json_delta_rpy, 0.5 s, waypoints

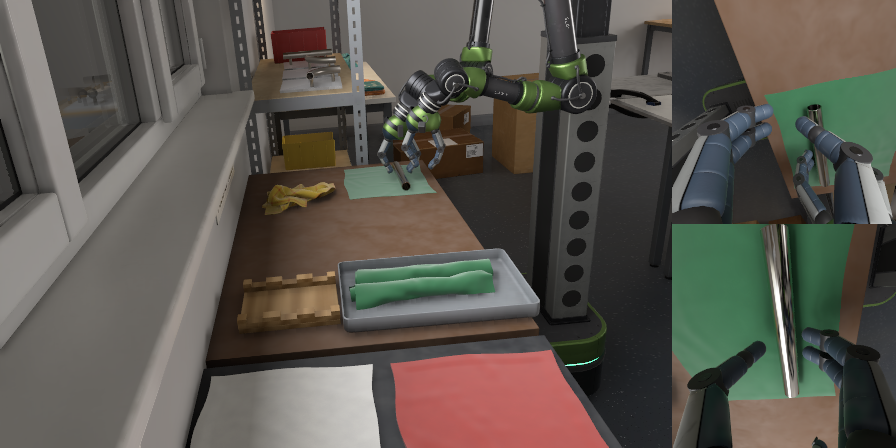R 426 116 839, 0 0 -100, -100 2 0, 40, tips 0 -29 145, 12 28 147, -12 28 147. L 377 232 887, 0 0 -100, 94 -33 0, 25, tips 0 22 145, 12 -20 147, -12 -21 147. Base. Camera 670 1746 1370, -3 -92 -39, -100 6 -7

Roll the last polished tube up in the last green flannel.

{"right": {"position": {"x": -22.3, "y": -38.8, "z": 20.0}, "rotation": {"roll": -0.5, "pitch": -0.4, "yaw": -0.7}, "grip": 0.23, "thumb": {"thumb_x": 0.0, "thumb_y": 5.0, "thumb_z": 0.0}, "index": {"index_x": 0.0, "index_y": -4.6, "index_z": -0.6}, "middle": {"middle_x": 0.0, "middle_y": -4.6, "middle_z": -0.6}}, "left": {"position": {"x": -2.0, "y": 0.1, "z": -22.0}, "rotation": {"roll": 0.0, "pitch": 0.1, "yaw": 0.7}, "thumb": {"thumb_x": 0.0, "thumb_y": 0.6, "thumb_z": -0.1}, "index": {"index_x": 0.0, "index_y": -0.3, "index_z": 0.5}, "middle": {"middle_x": 0.0, "middle_y": 0.2, "middle_z": 0.5}}, "base": {"forward": 0.0, "left": -0.5, "turn_left": 0.0}}
